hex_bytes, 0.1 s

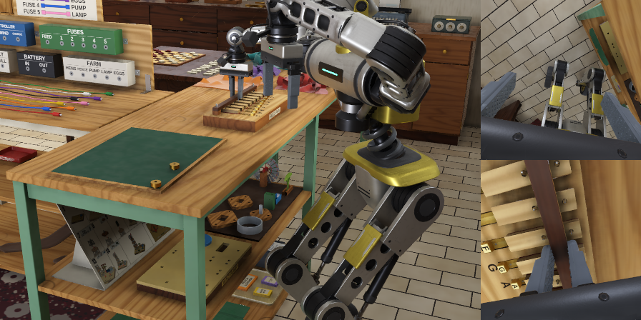R -12 540 2111, 0 100 0, -92 0 39, 19. L 88 331 1282, 0 100 0, -38 0 92, 110. Base. Camera 1371, 0 35 94, 100 -1 0

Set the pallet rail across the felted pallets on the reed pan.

8008008007FD8077FEBA5800800800800800800000800800800
